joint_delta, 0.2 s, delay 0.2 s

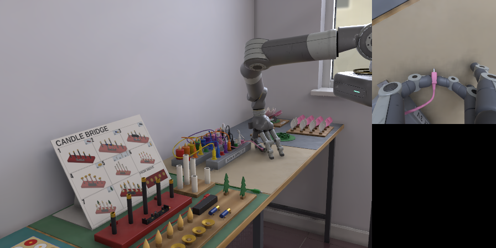R joints 27 93 -60 85 -78 -73 -19, 270 -510 9, -10 8 -99, -35 93 11, 7, tips 0 -16 158, 30 94 177, 0 14 161, -30 95 176. Torso joints 917. Base. Camera 798 1182 570, -9 -97 -23, -99 10 -4

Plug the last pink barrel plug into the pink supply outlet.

R499501500502502503499493t500504498i500499500m500493498r500499501
